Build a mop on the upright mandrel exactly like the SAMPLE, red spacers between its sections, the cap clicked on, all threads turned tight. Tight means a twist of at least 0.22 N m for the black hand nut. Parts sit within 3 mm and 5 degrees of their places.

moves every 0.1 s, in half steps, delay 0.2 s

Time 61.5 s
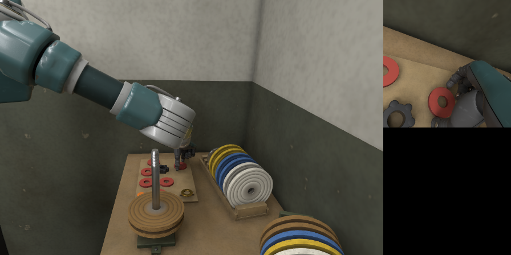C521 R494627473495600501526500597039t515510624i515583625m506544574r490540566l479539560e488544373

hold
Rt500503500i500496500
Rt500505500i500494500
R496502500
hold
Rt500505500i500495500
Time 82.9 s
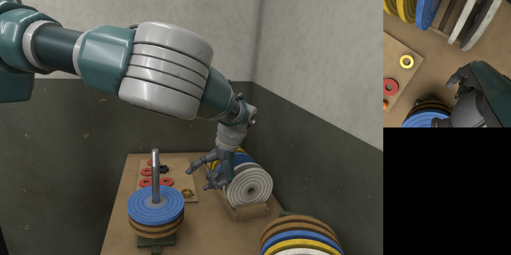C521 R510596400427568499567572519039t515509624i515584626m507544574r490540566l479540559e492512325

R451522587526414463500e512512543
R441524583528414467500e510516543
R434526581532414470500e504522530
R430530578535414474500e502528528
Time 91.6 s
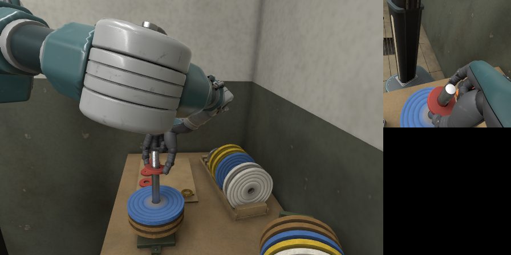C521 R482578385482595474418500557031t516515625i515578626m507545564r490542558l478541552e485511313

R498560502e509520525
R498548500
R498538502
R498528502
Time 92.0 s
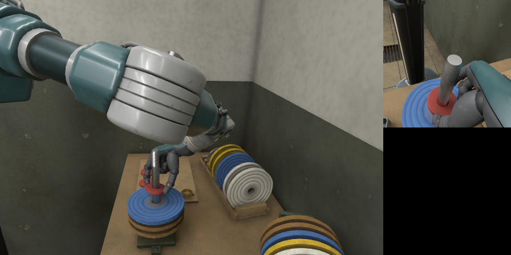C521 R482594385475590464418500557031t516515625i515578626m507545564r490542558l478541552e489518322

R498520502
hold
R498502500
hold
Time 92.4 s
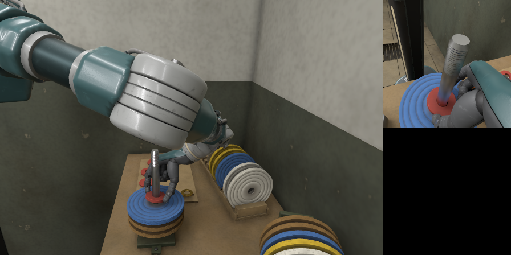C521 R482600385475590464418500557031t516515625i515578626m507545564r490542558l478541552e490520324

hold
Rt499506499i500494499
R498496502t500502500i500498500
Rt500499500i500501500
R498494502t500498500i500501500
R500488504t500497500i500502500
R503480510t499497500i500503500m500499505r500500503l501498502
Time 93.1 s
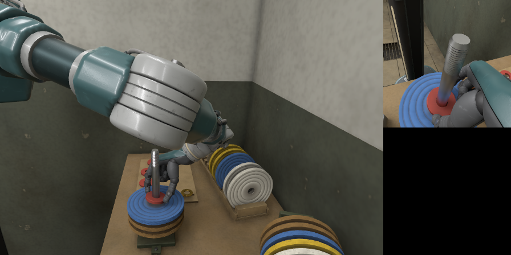C521 R482599385475590464418500557031t516515625i515578626m507545564r490542558l478541552e490520324

R513468523m500500506r500500504l501498503
R518462531m500500506r500499504l500499505
R513470523m500500505r500500503
Rl500500503
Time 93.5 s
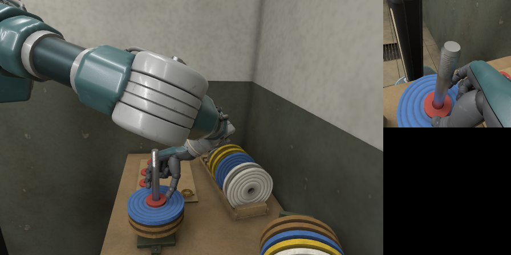C521 R483596387475590464418500557036t516512625i515581626m507544568r490542560l479540554e490519325

Rm500499503r500500502l501499502
Rl500500502
R498500502l500500502
R502494508t500505500i500494500r500499502
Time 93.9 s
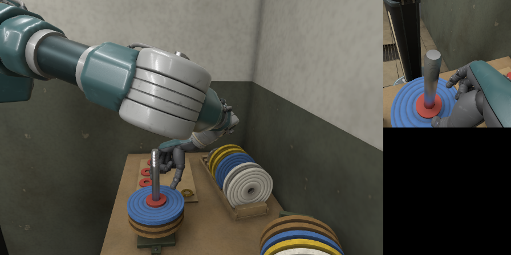C521 R485592390475590464418500557036t515511625i515582626m507544574r490542563l479539558e491519327

R509484517t500510500i500489500
R524478535505502488500t500511500i500488500
R545476559511508473500t499511500i500487500e511482519
R564484580520518459500t500511500i500494500e511480519
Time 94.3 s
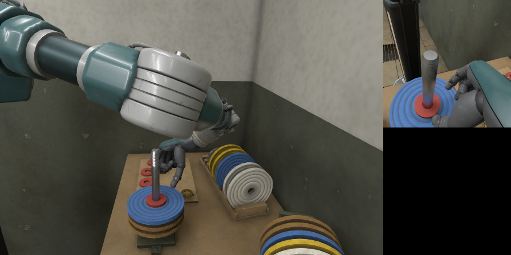C521 R486591391475590464418500557028t515516625i515576626m507543574r490541566l478539560e492518328

R575496590527526449500t500504500i500495500e507480510
R579500592531536446500t500501499
R579494594535544450500t500505498i501492498m500500499r500500499l501500499
R581482595538548458500t500503500i500499500m499500500r500499500l501500500
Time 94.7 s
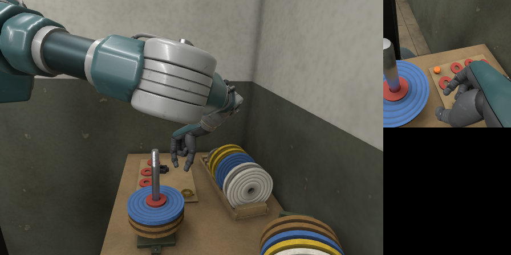C521 R497588404491596474424510564011t515528625i515565626m507543574r490541566l478539560e494515331

R581474595540546464500t500503499i500497499l500500499
R579476588540542468500t501506498i501494498m500500498r500500498l500500498e503504512
R574486580536536470500t500499500i500502500m500501500r500500501l500500501e507504522
R559502559525526477500m500500501r500500501l500500501
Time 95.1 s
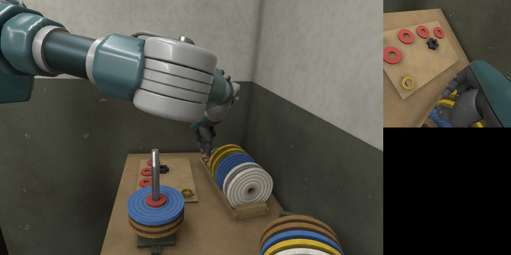C521 R517586425521598498454512588006t515531624i516561625m506543574r490540566l479539560e494515332

R536516536515516487500
R517520515506508492500
R504512504
hold
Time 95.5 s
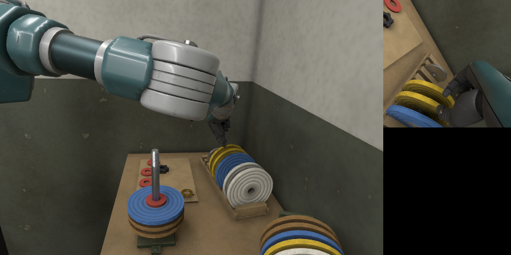C521 R530585438536593510473501596007t515531624i516562625m506543575r490540566l479539560e495516337

hold
R502508502
R508516502
R508522504
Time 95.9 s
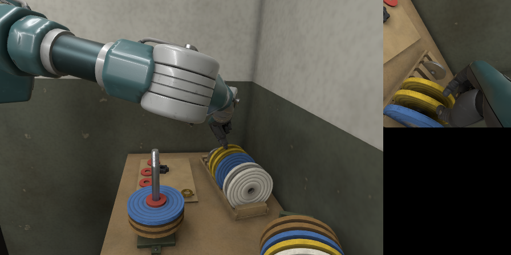C521 R531587439538592510474500597007t515530624i516562625m506543575r490540566l478539560e495517337

R508520502
R508526504
R510530505
R508528504
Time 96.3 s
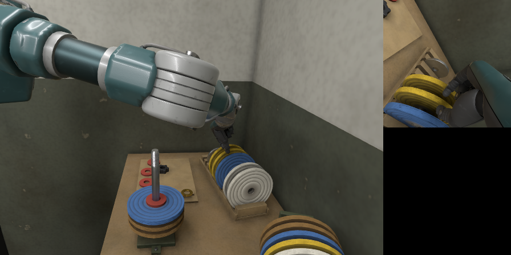C521 R533591439538592510474500597007t515530624i516562625m506543575r490540566l478539560e495519339

R506522502
R502510502
R498504502
hold
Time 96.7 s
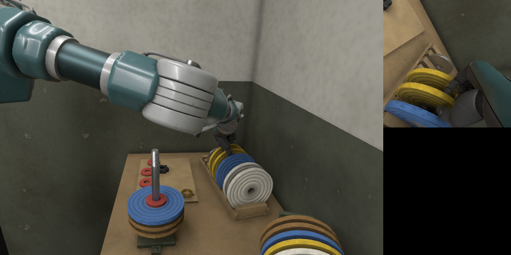C521 R536597440538592510474500597007t515530624i516562625m506543575r490540566l478539560e495523341

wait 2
Rt500504500i500497500
hold
Rt500504500i500496500
Rt500503500i500496500
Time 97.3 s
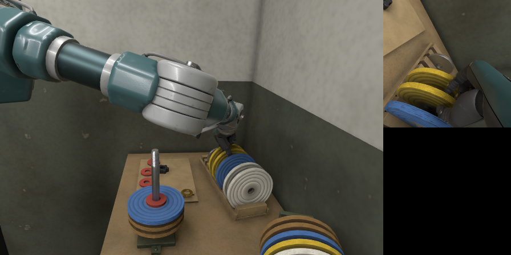C521 R536597440538592510474500597005t515532624i516561625m506543575r490540566l478539560e495523342

Rt500503500
Rt500504499i501496499m500500499
Rt501514495i502487495m500500497r500500498l501500498
Rt502522491i504479490r500500497
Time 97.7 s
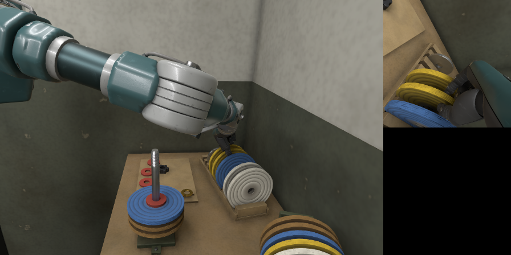C521 R536597440538592510474500597001t515534624i516559626m506543575r490540566l478539560e495523342

R496494500t502523490i504478489m500500497l501500497
R496488502t502524490i504477489m500500497r500500497
R496476502m500500497r500500497l501500497
R496464500m500500497r500500497
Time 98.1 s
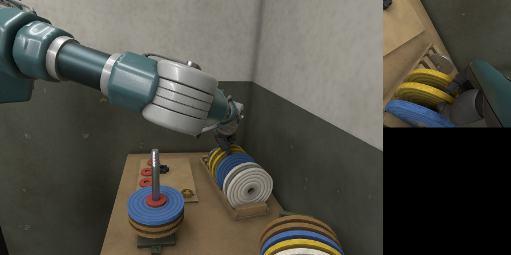C521 R536596440538592510474500597000t516536624i518557625m506543571r490540563l479539557e495523342

R494452500t502523490m500500497r500500497l500500498
R494442500m500500497r500500497l500500498e503470488
R488430501498502502500e505460490
R482416505496508504500m500500497r499501498l500501498
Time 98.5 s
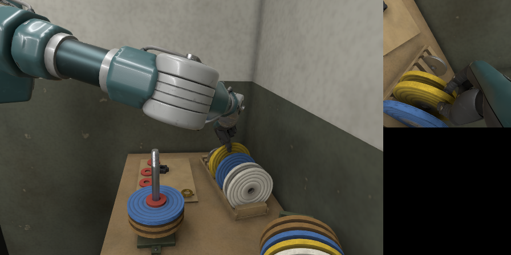C521 R535589440538592510474500597000t516536624i518557625m506544567r491540560l479539554e496520340

R465402510492516508500
R451390513485528511500
R439382515481540515500t505522491m500501499r500501499l500501499
R431382514479548519500e508424534
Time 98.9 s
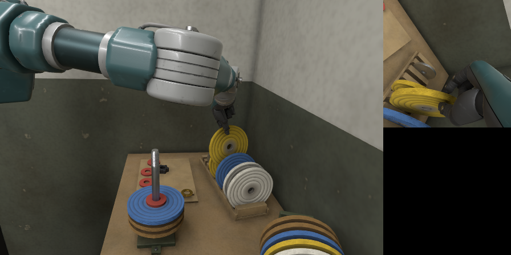C521 R531572441535594504481503598000t514537623i519557625m506544564r490540557l479540552e497511338

R425388508477560525500
R422394500472570531500t506523490m500501499r500502499l500501499
R427410486470580534500
R436432468470586536500e496444538
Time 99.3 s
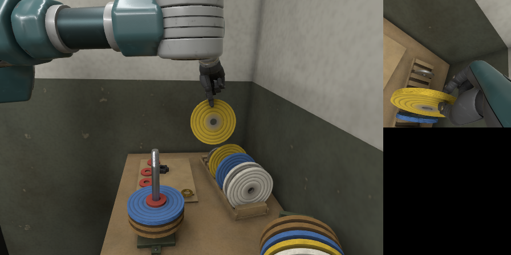C521 R517549442518596480516517597000t515537623i519557625m506545563r490541556l478541551e498497344

R447460451472590541500e495464516
R457484436474592543500e496486494
R468502424476592545500e496502466
R477516415477590547500
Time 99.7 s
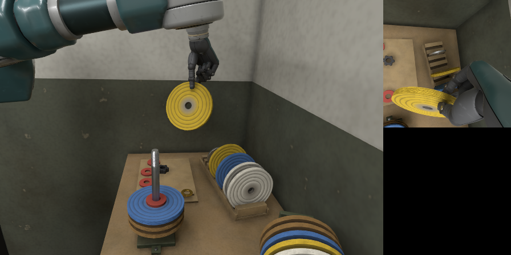C521 R503537434476590464558543569000t516537624i519557625m506545562r490543556l478542551e497486351

R481528407481588551500
R485536399487586555500
R488540391493584558500
R490540385499582560500e453552371
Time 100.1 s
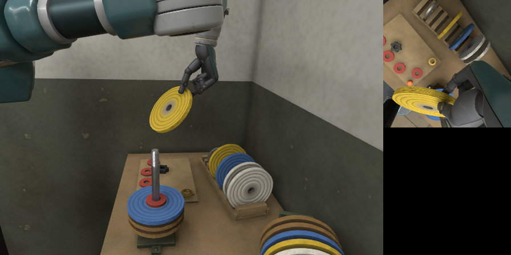C521 R497540417431570483567571520000t516537624i519557625m506545562r490543556l478542551e496488341

R491540379507580562500t506523490e433548364
R491542375515578565500
R489542379521572559500
R488542387523560549500
